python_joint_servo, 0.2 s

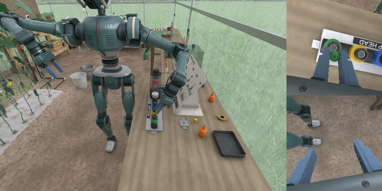R joints 123 59 -121 118 -57 64 -52, 381 -173 303, -6 43 -90, 99 16 1, 66. L joints 44 66 -52 84 -81 79 -82, 450 373 129, 0 -43 -90, -100 0 0, 16. Torso joints 494. Base. Camera 1075 345 648, -82 -7 -56, -7 100 -1
right.servo_j([2.146, 1.038, -2.114, 2.060, -0.988, 1.114, -0.915])
right.gripper.move(0.066)
left.servo_j([0.771, 1.156, -0.904, 1.458, -1.412, 1.374, -1.423])
left.gripper.move(0.016)
torso.move(0.494)
base.move(0.000, 0.000, 0.000)

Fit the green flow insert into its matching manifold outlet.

right.servo_j([2.146, 1.037, -2.114, 2.060, -0.988, 1.114, -0.915])
left.servo_j([0.754, 1.137, -0.916, 1.470, -1.433, 1.340, -1.406])
left.gripper.move(0.008)
